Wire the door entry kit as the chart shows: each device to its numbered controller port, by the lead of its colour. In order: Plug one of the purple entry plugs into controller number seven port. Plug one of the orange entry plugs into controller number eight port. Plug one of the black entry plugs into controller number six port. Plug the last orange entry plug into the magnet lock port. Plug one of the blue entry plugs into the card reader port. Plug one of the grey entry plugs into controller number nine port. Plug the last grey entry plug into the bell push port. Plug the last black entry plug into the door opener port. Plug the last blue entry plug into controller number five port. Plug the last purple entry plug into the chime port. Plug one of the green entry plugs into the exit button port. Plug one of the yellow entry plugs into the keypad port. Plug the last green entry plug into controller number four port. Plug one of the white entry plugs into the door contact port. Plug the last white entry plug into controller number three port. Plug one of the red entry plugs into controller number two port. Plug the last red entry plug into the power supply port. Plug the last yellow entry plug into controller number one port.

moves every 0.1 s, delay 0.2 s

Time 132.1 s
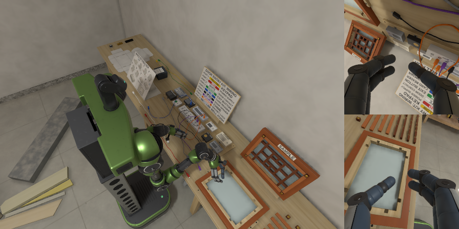C551 R573781355536568436434469431021t500480646i512519646m488519646e479792354 L521795444590543504472551582022t500521645i512481647m488481647e396791448

L494496512487483487500
L495496511487483487500
L495496511487484487500
L495496511487484487500
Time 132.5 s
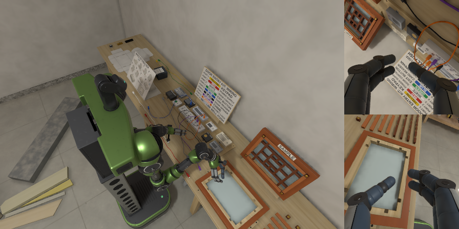C551 R573781355536568436434469431021t500480646i512519646m488519646e479792354 L519793449593532517466567566022t500521645i512481647m488481647e393791449

L495496511487484487500
L495497511487483487500
L495497511487483488500
L495497511487483488500
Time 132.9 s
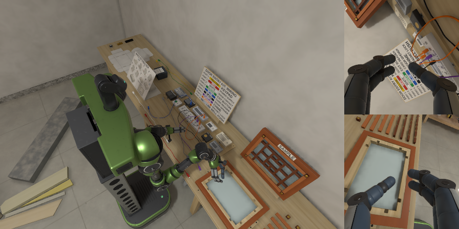C551 R573781355536568436434469431021t500480646i512519646m488519646e479792354 L518792453593521531466581548022t500521645i512481647m488481647e392791449

L495496511487483487500
L495497511487483487500
L495497511487484487500
L495497511488484487500
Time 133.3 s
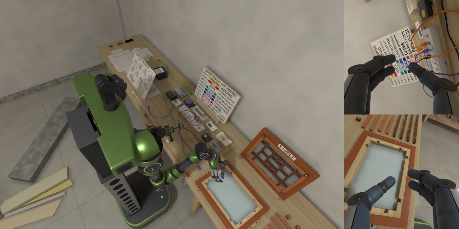C551 R573781355536568436434469431021t500480646i512519646m488519646e479792354 L516791457588514546471591529022t500521645i512481647m488481647e393791449

L495496511488483486500
L496496511488483486500
L496496511487483486500
L496497511487484487500
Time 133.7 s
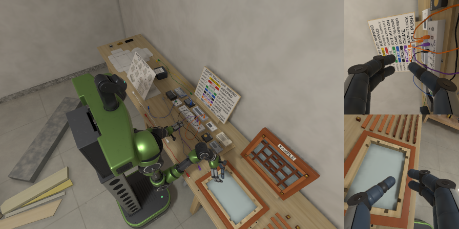C551 R573781355536568436434469431021t500480646i512519646m488519646e479792354 L515790461579508561482598510022t500521645i512481647m488481647e394791449

L496497511488484487500
L496497511488483487500
L496496511488483486500
L496496510488483486500
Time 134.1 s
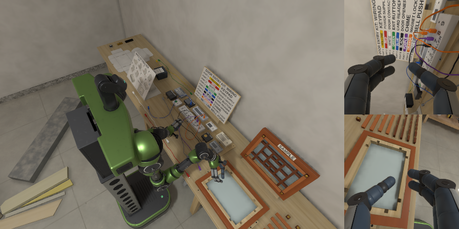C551 R573781355536568436434469431021t500480646i512519646m488519646e479792354 L513789465567507574497600493022t500521645i512481647m488481647e397792448

L496497510488484486500
L497497510488484486500
L497496511488483486500
L496496511488483486500
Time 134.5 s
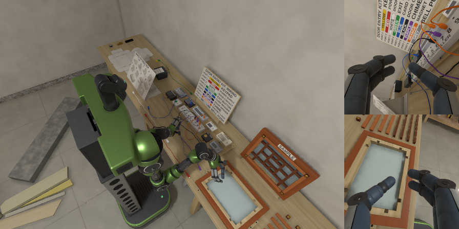C551 R573781355536568436434469431021t500480646i512519646m488519646e479792354 L512788469553508584516597481022t500521645i512481647m488481647e401792447

L496496511488483486500
L496496511489483486500
L496496511489483486500
L496495512489484485500
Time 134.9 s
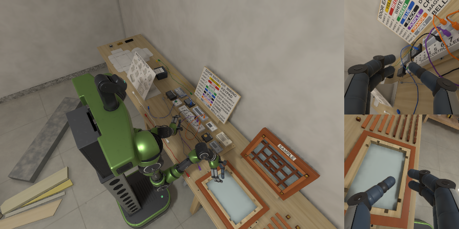C551 R573781355536568436434469431021t500480646i512519646m488519646e479792354 L511787473537514592535589472022t500521645i512481647m488481647e405793445

L496496512489484485500
L496495512489484485500
L497496509491486488500
L498497506494491493500
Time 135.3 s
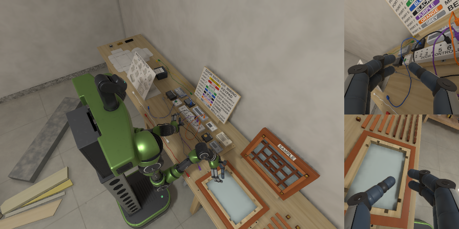C551 R573781355536568436434469431021t500480646i512519646m488519646e479792354 L510786477522521595555578470022t500521645i512481647m488481647e410793444

hold
hold
hold
hold
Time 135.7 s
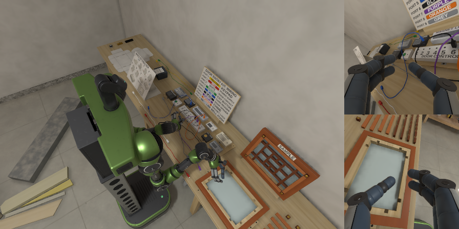C551 R573781355536568436434469431021t500480646i512519646m488519646e479792354 L509785479514526596564571471022t500521645i512481647m488481647e412793444

hold
R498499501 L498500500
L498500501
hold
R498500500500501500500
hold
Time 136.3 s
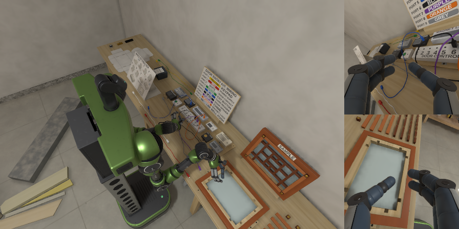C551 R572781355536568436434469431021t500480646i512519646m488519646e479792354 L509785480514526596564571471022t500521645i512481647m488481647e412793444

R499500500
hold
L499499501499499499500
L498498504497495495500
L497497508493490490500
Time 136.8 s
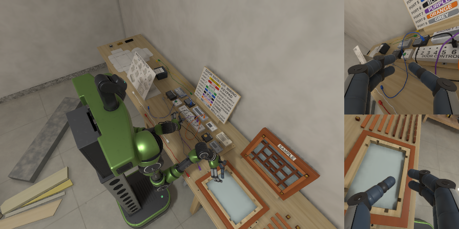C551 R572781355535568435434469432021t500480646i512519646m488519646e479792354 L509785480514526596564571471022t500521645i512481647m488481647e412793444

L496496511491486487500
R499499500 L496495512490484485500
L496494513490483485500
L496494513490483484500
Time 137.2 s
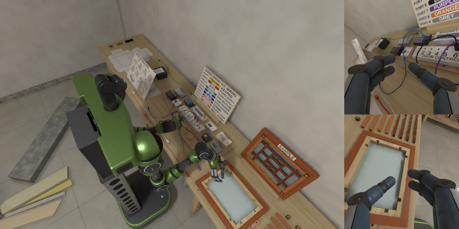C551 R572781355535568435434469432021t500480646i512519646m488519646e479792354 L508785482506532594575561474022t500521645i512481647m488481647e414793444

L495494513490483484500
L495494513490483484500
L495493514490484484500
L495493515491484485500
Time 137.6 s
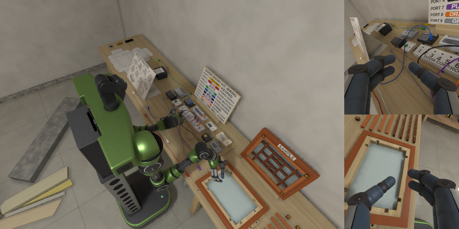C551 R572781355535568435434469432021t500480646i512519646m488519646e479792354 L507783487495543590589544484022t500521645i512481647m488481647e419792444

L495493515492485485500
L495493514492485486500
L495494512493487487500
L495494511494489489500
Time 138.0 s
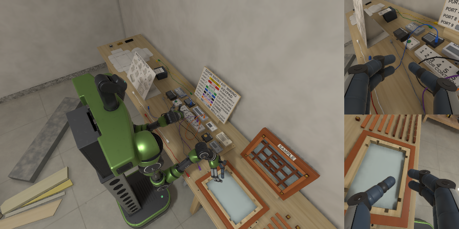C551 R572781355535568435434469432021t500480646i512519646m488519646e479792354 L505781492487554583596526498022t500521645i512481647m488481647e423792444

L496494509496491490500
L496495508497492492500
L497497505498495495500
L498498503
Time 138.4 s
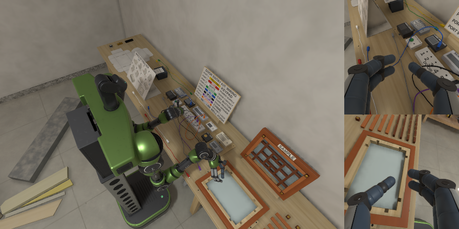C551 R572781355535568435434469432021t500480646i512519646m488519646e479792354 L504779495484562577599514509022t500521645i512481647m488481647e425792445

hold
hold
hold
B501503500
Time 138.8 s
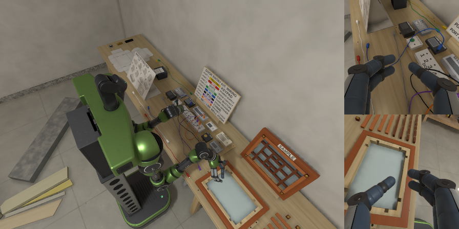C551 R572781355535568435434469432021t500480646i512519646m488519646e479792354 L504779496484563576599511512022t500521645i512481647m488481647e425792445

B504512500
B509525500
B514537500
B517547500
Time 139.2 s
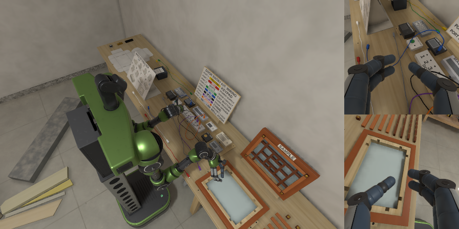C551 R572781359535568436434470432021t500480646i512519646m488519646e478792360 L503778500484563576599511512022t500521645i512481647m488481647e424792451

B519554500
B520557500
B520556499
B519551499
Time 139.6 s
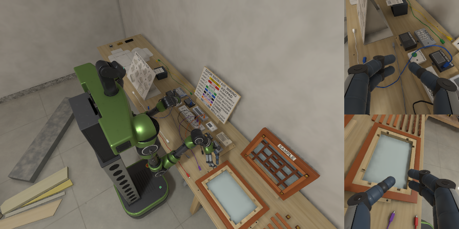C551 R566781385535567435434469432021t500480646i512519646m488519646e473792383 L497779526484563576599511512022t500521645i512481647m488481647e418792474

B516545500
B513536500
B509524500
B504511500
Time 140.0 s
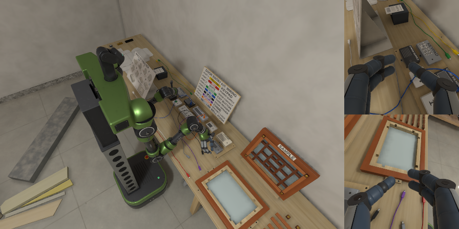C551 R561780406535567435433469432021t500480646i512519646m488519646e468792404 L492779547484563576599511512022t500521645i512481647m488481647e414792495

hold
hold
hold
hold
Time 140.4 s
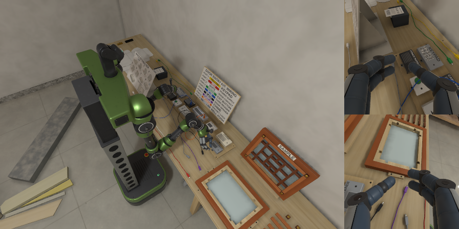C551 R560781407535568435433469432021t500480646i512519646m488519646e467792407 L492779548484563576599511512022t500521645i512481647m488481647e413792498

hold
hold
hold
hold
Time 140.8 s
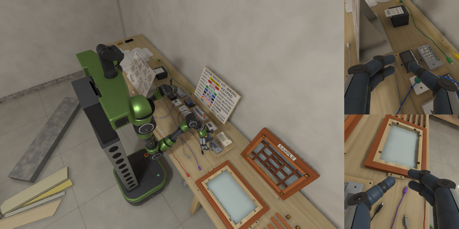C551 R561781408535567435433469432021t500480646i512519646m488519646e467792407 L492779549484563576599511512022t500521645i512481647m488481647e413792498

hold
R499503500e501504500 L499503500e501504500
R499510500e501511500 L499511501e501511500
R499520501e500519500 L499521501e500519500
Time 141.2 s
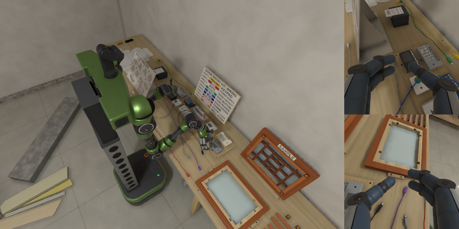C551 R561781408535568435433469432021t500480646i512519646m488519646e467793407 L492779549484563576599511512022t500521645i512481647m488481647e413792498

R499528500e497525499 L499528500e498525500
R499531500e497527499 L499531499e497527500
R499530499e498527499 L499530499e498527500
R499527500e500527500 L499528499e499527500
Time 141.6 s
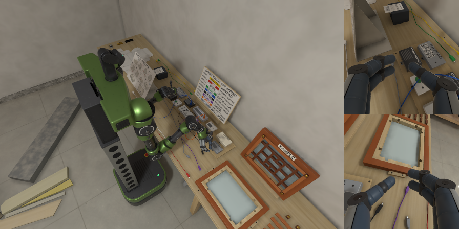C551 R561789408535568435433469432021t500480646i512519646m488519646e467800407 L492788549484563576599511512022t500521645i512481647m488481647e413799498

R499522500e503527501 L499522500e503526500
R499514500e505521502 L499514500e505521501
hold
hold
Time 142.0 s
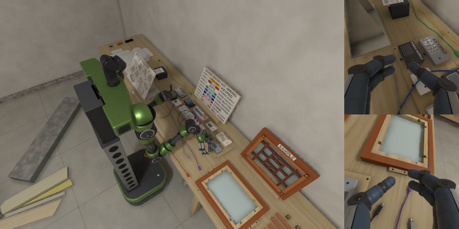C551 R561798408535568435433469432021t500480646i512519646m488519646e467808407 L492796549484563576599511512022t500521645i512481647m488481647e413808498

hold
hold
R490503502 L493504506
R481506504 L487508512
R470510507499499499500 L480512520
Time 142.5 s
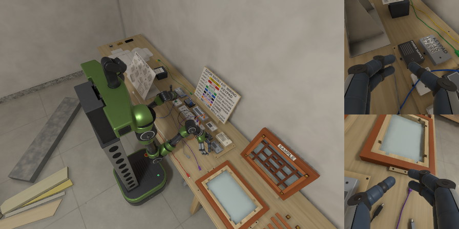C551 R560798408535568435433469432021t500480646i512519646m488519646e467810407 L492796549484563576599511512022t500521645i512481647m488481647e413809498

R462512509499498498500 L475515525
R455516510499497498500 L471518530
R450518511499497498500 L468521533
R451520511499497498500 L468523533500499500500
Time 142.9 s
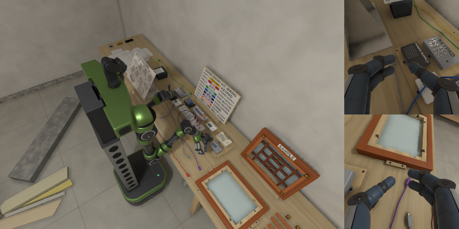C551 R551801410537567435434470431021t500480646i512519646m488519646e455810401 L486800556484563576599511512022t500521645i512481647m488481647e404810498

R455521510499498498500 L471524530
R465524507499498499500 L478526522
R476527504 L485527515
R486527502 L491526508
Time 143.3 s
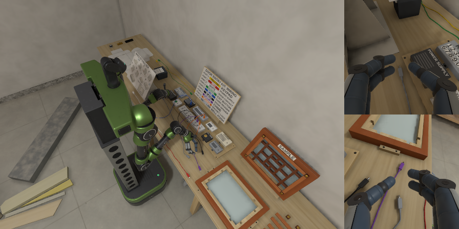C551 R535808414541565435435470430021t500480646i512519646m488519646e441807389 L476808567483563575599511513022t500521645i512481647m488481647e395810495

R493524501500500500500 L496523504
R497516500 L498515501
L499508500
hold
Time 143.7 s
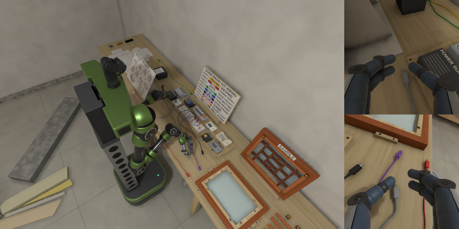C551 R531817415541564435436470429021t500480646i512519646m488519646e437805383 L473817570483563575599511513022t500521645i512481647m488481647e391809493

hold
hold
R497507502500495500500
R495514504500489500500
